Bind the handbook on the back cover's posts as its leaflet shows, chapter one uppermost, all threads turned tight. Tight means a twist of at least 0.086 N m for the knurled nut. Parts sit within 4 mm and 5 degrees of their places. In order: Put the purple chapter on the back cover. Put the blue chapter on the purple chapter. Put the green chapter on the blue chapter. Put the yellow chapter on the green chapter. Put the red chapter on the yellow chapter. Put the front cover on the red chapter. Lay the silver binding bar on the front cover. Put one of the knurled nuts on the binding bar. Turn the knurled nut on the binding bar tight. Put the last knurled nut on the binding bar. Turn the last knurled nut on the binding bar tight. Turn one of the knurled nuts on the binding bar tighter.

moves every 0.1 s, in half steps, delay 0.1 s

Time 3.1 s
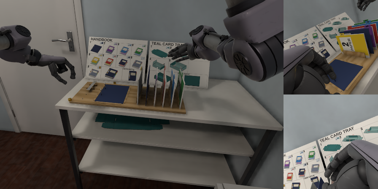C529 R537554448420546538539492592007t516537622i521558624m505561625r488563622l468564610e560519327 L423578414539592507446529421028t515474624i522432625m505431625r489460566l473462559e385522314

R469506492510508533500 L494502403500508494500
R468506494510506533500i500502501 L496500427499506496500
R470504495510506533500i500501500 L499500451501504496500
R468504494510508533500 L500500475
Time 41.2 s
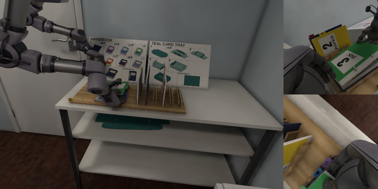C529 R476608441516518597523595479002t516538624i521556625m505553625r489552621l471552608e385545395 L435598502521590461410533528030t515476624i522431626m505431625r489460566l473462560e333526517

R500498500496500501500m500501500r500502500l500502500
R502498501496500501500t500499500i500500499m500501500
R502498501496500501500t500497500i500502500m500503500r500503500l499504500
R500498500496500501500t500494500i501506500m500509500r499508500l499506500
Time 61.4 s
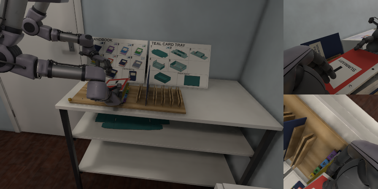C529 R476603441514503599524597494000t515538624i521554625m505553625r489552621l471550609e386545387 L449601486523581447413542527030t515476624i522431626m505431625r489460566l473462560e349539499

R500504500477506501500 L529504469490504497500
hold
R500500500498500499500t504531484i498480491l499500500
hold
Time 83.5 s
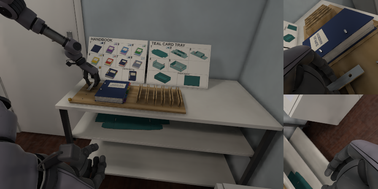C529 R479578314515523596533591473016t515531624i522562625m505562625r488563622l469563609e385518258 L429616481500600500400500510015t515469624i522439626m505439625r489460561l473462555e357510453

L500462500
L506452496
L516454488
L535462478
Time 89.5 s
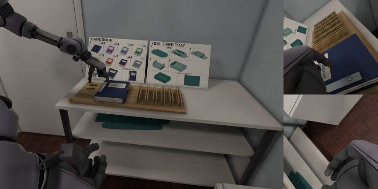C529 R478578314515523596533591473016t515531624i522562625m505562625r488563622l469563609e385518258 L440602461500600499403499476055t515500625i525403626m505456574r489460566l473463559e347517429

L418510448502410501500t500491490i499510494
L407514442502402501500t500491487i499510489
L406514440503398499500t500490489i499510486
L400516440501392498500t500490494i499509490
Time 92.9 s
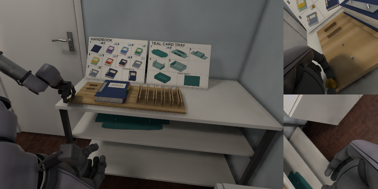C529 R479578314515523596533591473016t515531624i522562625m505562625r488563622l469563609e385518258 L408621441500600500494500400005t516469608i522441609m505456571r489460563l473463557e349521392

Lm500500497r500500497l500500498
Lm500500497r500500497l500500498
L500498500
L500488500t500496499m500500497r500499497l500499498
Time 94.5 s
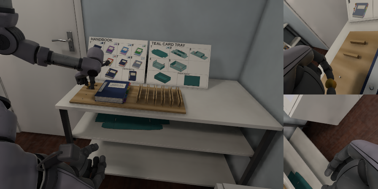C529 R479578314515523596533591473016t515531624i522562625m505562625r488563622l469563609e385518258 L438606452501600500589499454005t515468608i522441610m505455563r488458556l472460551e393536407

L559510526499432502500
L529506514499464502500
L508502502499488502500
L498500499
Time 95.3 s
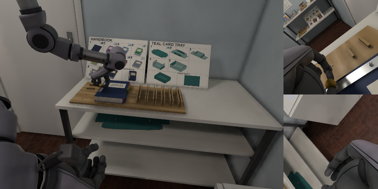C529 R479578314515523596533591473016t515531624i522562625m505562625r488563622l469563609e385518258 L448608456500600500600500492005t515468608i522441610m505455563r488458556l472460551e407535415

hold
hold
hold
L497504501
L497508501
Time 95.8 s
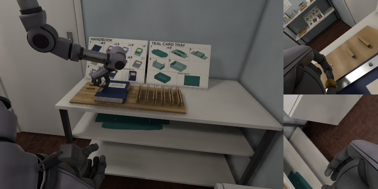C529 R479578314515523596533591473016t515531624i522562625m505562625r488563622l469563609e385518258 L448608456500600500600500492005t515468608i522441610m505455563r488458556l472460551e407535415

L498512499i500506497r500499500l500499500
L501512498
L500512500
L500510500
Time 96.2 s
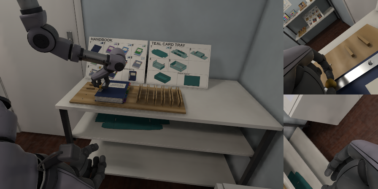C529 R479578314515523596533591473016t515531624i522562625m505562625r488563622l469563609e385518258 L448610456500600500600500492005t515468608i522441610m505455563r488457556l472460551e407535415

L498508499
L500504500
hold
hold
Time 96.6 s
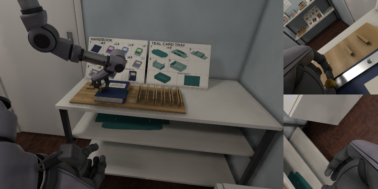C529 R479578314515523596533591473016t515531624i522562625m505562625r488563622l469563609e385518258 L448611456500600500600500492005t515469608i522442609m505455563r488457556l472460551e408535415

L497500501500544500500t502493498i499506497
L496500501500588500500t502489496i499509495m500500501r500501501
L496500501500610500500t503488495i499511494
L497500503500612500500t503488495m500500499
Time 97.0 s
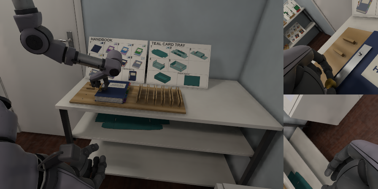C529 R479578314515523596533591473016t515531624i522562625m505562625r488563622l469563609e385518258 L447611456500600499585500447005t515468608i522442609m505455564r488458557l472460551e400536408

L497500503503612499500t503488495m500500499r500499499
L497500503503614499500
L499498504501612498500
L499498504501610498500
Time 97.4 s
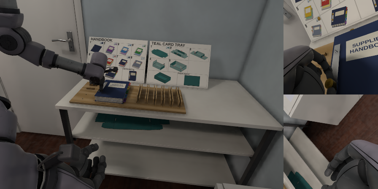C529 R479578314515523596533591473016t515531624i522562625m505562625r488563622l469563609e385518258 L447611457500600500531500405004t515468608i522443609m505455563r488457556l472460551e387536402

L499500504501608498500
L499500502501608498500
L501498503501604498500
L499498502501602498500
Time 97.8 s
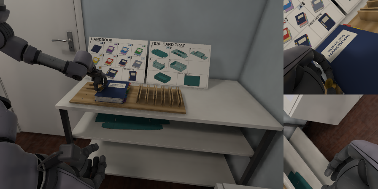C529 R479578314515523596533591473016t515531624i522562625m505562625r488563622l469563609e385518258 L448611457499600500449499414004t515468608i522443609m505455563r488457556l472460551e366531407

L500498500501598498500
L502498501501594498500
L501500503500592500500
L499500502498592499500
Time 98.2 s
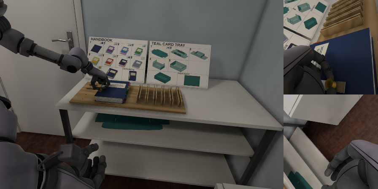C529 R479578314515523596533591473016t515531624i522562625m505562625r488563622l469563609e385518258 L448611457500600500410500456004t515468608i522442609m505455563r488457556l472460551e360528416

L500500500498594499500
L500500500498596499500
L501498498498598499500
L501498498498600499500
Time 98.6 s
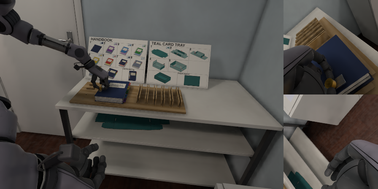C529 R479578314515523596533591473016t515531624i522562625m505562625r488563622l469563609e385518258 L449611457500600501404500529004t515468608i522442609m505455563r488457556l472460551e362522438

L501498498497600501500
L501498498497604501500
L501498498497606501500
L499498497497606501500
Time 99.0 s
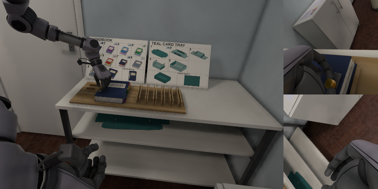C529 R479578314515523596533591473016t515531624i522562625m505562625r488563622l469563609e385518258 L449611457500600501446500584004t515468608i522442609m505455563r488457556l472460551e376523446

L499498497499610502500
L499498497499610502500
L499500497499612502500
L497498497499614502500
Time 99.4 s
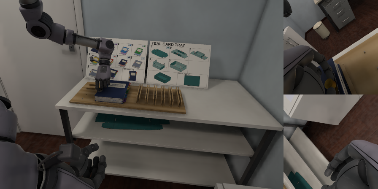C529 R479578314515523596533591473016t515531624i522562625m505562625r488563622l469563609e385518258 L449611456501600500510500600004t515468608i522442609m505455563r488457556l472460551e391528443

L497498497501614503500
L496498499501612503500
L497498497501578503500
L499498497501536503500
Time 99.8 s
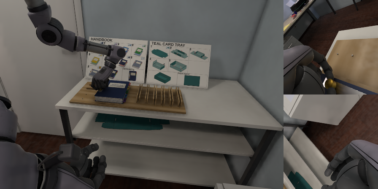C529 R479578314515523596533591473016t515531624i522562625m505562625r488563622l469563609e385518258 L448611456501600499577499564004t515468608i522442609m505455563r488457556l472460551e406532432

L498498499501508503500
hold
Lt502490496i499509496
Lt501496498i500504498
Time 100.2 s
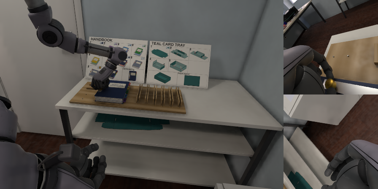C529 R479578314515523596533591473016t515531624i522562625m505562625r488563622l469563609e385518258 L448611455500600500581500558005t515468609i522442609m505455563r488457556l472460551e409532428

L500496500500496500500t500501500i500500499
L500496500500480500500i500499500
L501496503500462500500
L501498503500434500500t500500499i500499500
L501498503500408500500t500502499i500498499
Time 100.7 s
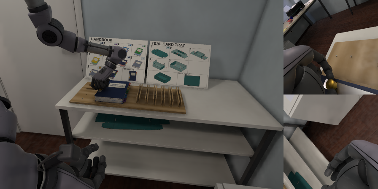C529 R479578314515523596533591473016t515531624i522562625m505562625r488563622l469563609e385518258 L448610456500600500573500569007t515470609i522441610m505455563r488457556l472460551e407532431

L501498503500392500500t500505500i500494499m500501502r500501502l500501502
L501498503499390497500t501504500i501493500m500501506r500502506l501502505
L501500503499386497500t501501500i501496500r500503506l501503506
L501500503499386497500m500500506r500502507l500502505
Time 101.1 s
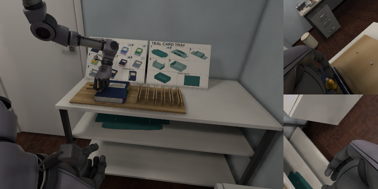C529 R479578314515523596533591473016t515531624i522562625m505562625r488563622l469563609e385518258 L449610456499600501512499599013t515474609i523435609m505456565r488458558l472461553e394528442

L501500503499386497500m500500506r500501505l500500504
L499500502499386497500t500499500l500500502
L499500504499390497500m500500503
L499500504501388496500r500500501l500500501
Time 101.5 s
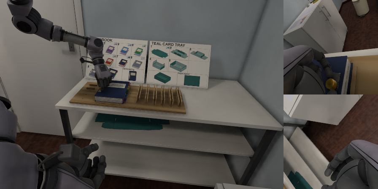C529 R479578314515523596533591473016t515531624i522562625m505562625r488563622l469563609e386518258 L449610457498600500430499571013t516473608i523434609m505456573r489460565l473462559e369522445

L499500502501394496500m500500501
L498498499501396496500i500500501
L497498501503404497500
L498498499503406497500
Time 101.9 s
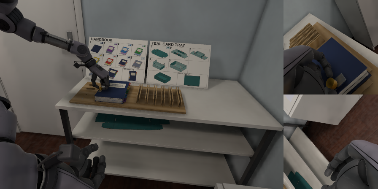C529 R479578314515523596533591473016t515531624i522562625m505562625r488563622l469563609e385518258 L448610457499600499401499514012t516473608i523434609m505456574r489460566l473462560e360522435

L499500497503410499500
L499500497503410499500
L500500500504408499500
L499502497504402501500
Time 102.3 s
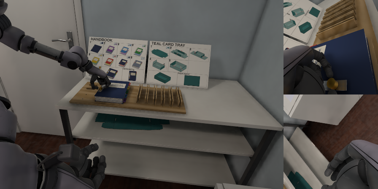C529 R479578314515523596533591473016t515531624i522562625m505562625r488563622l469563609e385518258 L447610458500600499417499444012t516473608i523434610m505456574r489460566l473462560e360528414

L499502497502396501500
L501500498502390501500
L499498497504390501500
L501498498504388501500
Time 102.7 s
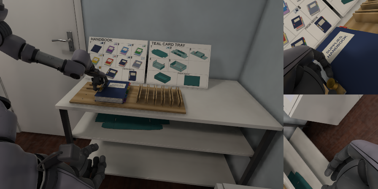C529 R479578314515523596533591473016t515531624i522562625m505562625r488563622l469563609e385518258 L447610457500600499477499403012t516473608i523434610m505456574r489460566l473462560e373533403

L501500496501388503500
L501500496501390503500
L501498496501388503500
L501498496499386502500
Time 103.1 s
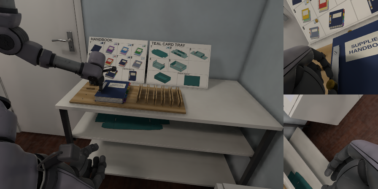C529 R479578314515523596533591473016t515531624i522562625m505562625r488563622l469563609e385518258 L447610457501600500552499415012t516473608i523434610m505456574r489460566l473462560e391536404

L503498497499386502500
L501500498499390504500
L501500498499388504500
L503500499497416503500
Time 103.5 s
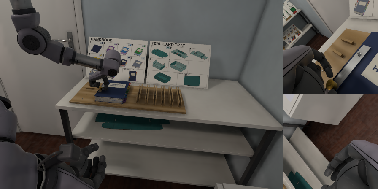C529 R479578314515523596533591473016t515531624i522562625m505562625r488563622l469563609e385518258 L447611456501600501595499469012t516473608i523434610m505456574r489460566l473462560e403536411

L503498499497458501500
hold
hold
L499500502499500502500i500501500
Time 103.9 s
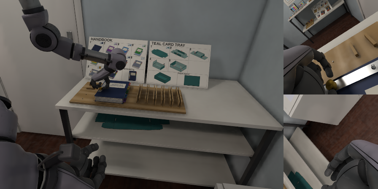C529 R479578314515523596533591473016t515531624i522562625m505562625r488563622l469563609e385518258 L447611455500600500600500506012t516473608i523434610m505456574r489460566l473462560e408535418

L501500503t500497500i500504500
Lt500496500i500505500
Lt500496500i500506500
Lt500502500i500505500
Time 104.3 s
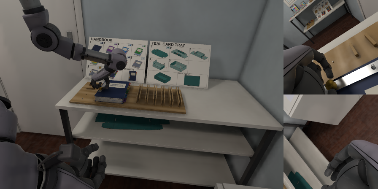C529 R479578314515523596533591473016t515531624i522562625m505562625r488563622l469563609e385518258 L447611456500600500600500506009t516471608i522437610m505456574r489460566l473462560e409535418

Lt500499499i500502498m500500499r500500499l500500499
Lt501495497i500504496m500500497r500500497l500500497
Lt501490496i499507495
Lm500500497r500500497
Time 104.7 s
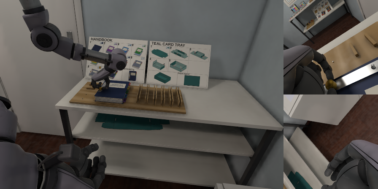C529 R479578314515523596533591473016t515531624i522562625m505562625r488563622l469563609e385518258 L447611456500600500600500506006t516470607i522442608m505456572r489460564l473462557e409535418

L498500499501528498500t501490497i499508497m500500497r500500497l500500498
L498500499501572498500m500500497l500500498
L496500499500604500500t501490496i499509496m500500497r500500497l500500498
L497500501500614500500t502488495i499510495m500500497r500499497l500500498
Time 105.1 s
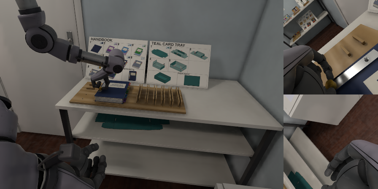C529 R479578314515523596533591473016t515531624i522562625m505562625r488563622l469563609e385518258 L447610456500600500593500464005t515469608i522442609m505456568r489460560l473462555e403536411

L497502501500614500500m500500497l500499498
L497502501500616500500m500500497r500499497l500499498
L497500501501614498500m500500497r500499498l500499498
L497500501501614498500
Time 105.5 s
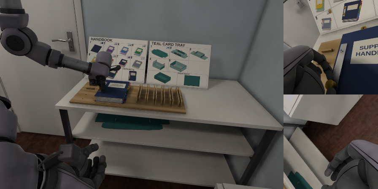C529 R479578314515523596533591473016t515531624i522562625m505562625r488563622l469563609e385518258 L447611457499600499548500412005t515469608i522442609m505456565r488459557l473461553e392536404

L497500501501610498500
L499500502501610498500m500499499r500499499l500499499
L499502502501608498500
L499500502501608498500
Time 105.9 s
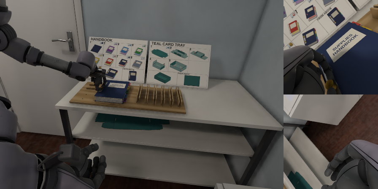C529 R479578314515523596533591473016t515531624i522562625m505562625r488563622l469563609e385518258 L448611457499600500463500407005t515469608i522442609m505455563r488457556l472460551e369532405

L499500502498602499500
L499500502498598499500
L499500502498594499500
L501500503498590499500
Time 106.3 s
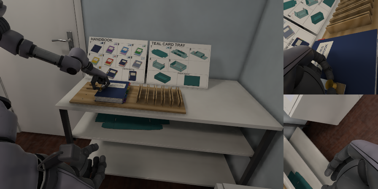C529 R479578314515523596533591473016t515531624i522562625m505562625r488563622l469563609e385518258 L448611457500600500412500453005t515469608i522442609m505455563r488457556l472460551e360527417

L501502503498588499500
L502502501500592500500
L502500501500594500500
L501500498497596501500
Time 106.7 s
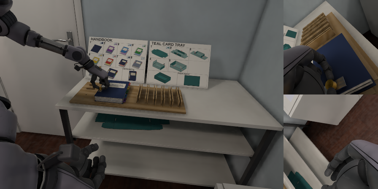C529 R479578314515523596533591473016t515531624i522562625m505562625r488563622l469563609e385518258 L448611457500600501400500506005t515469608i522442609m505455563r488457556l472460551e359524429

L503500499497600501500
L503500499497604501500
L501500498497606501500
L501500498497608501500
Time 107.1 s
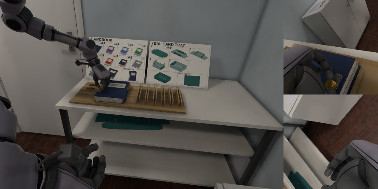C529 R479578314515523596533591473016t515531624i522562625m505562625r488563622l469563609e385518258 L449611456500600501435499576005t515469608i522442609m505455563r488457556l472460551e372522445

L501500498497610501500
L501500496497612501500
L501500496499610502500
L499500496499612502500
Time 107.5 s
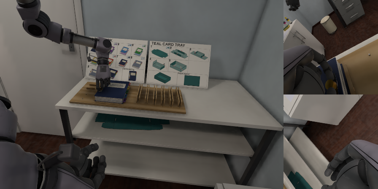C529 R479578314515523596533591473016t515531624i522562625m505562625r488563622l469563609e385518258 L448611456501600500498500600005t515469608i522442609m505455563r488457556l472460551e387527444

L499500497501614503500
L499500497501616503500
L499500496501602503500
L501498496499560502500
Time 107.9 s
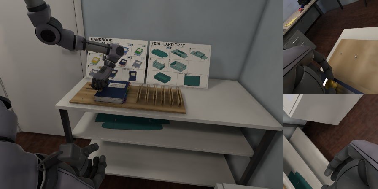C529 R479578314515523596533591473016t515531624i522562625m505562625r488563622l469563609e385518258 L448611456501600500570500571005t515469608i522442609m505455563r488457556l472460551e405531434

L501498496499522502500
hold
hold
L501498498502498501500t501492497i499507497
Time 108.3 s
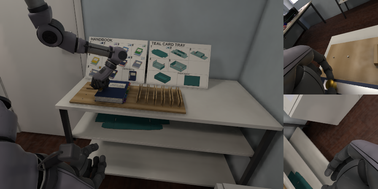C529 R479578314515523596533591473016t515531624i522562625m505562625r488563622l469563609e385518258 L448611456500600499581500558005t515469608i522442609m505455563r488457556l472460551e409532429

L501498498502494501500t500498499i500502499
L501498498500478500500t500501500i500499500
L501498498500456500500
L502498501501428498500t500501500i500499500
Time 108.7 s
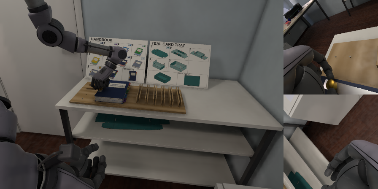C529 R479578314515523596533591473016t515531624i522562625m505562625r488563622l469563609e385518258 L448610455499600500572500570008t515471609i522441610m505455563r488457556l472460551e407532431

L502500501501404498500i500499500
L501500503498390499500t500504499i500496499
L501498503498388499500i500495499
L501498503499388497500i500496500m500500501r500500501l500500501
